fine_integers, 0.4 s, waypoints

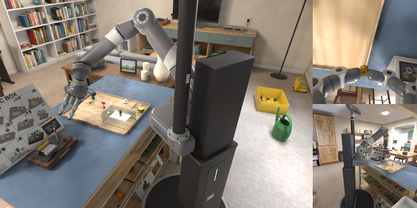R 575 426 909, 28 22 -94, -65 76 -2, 10, tips 0 -19 158, 30 107 171, 0 14 160, -30 106 171. Base. Camera -539 561 1566, 72 -45 -54, -53 -85 0
57543,42613,90908,-9767,26163,1532,1001,0,-1896,15822,3034,10738,17074,0,1435,16025,-3034,10638,17139,0,0,0

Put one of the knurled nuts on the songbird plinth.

47581,45759,91901,-16401,21810,1080,0,0,-1318,15513,3034,10768,17055,0,640,15611,-3034,10731,17078,4,0,-4
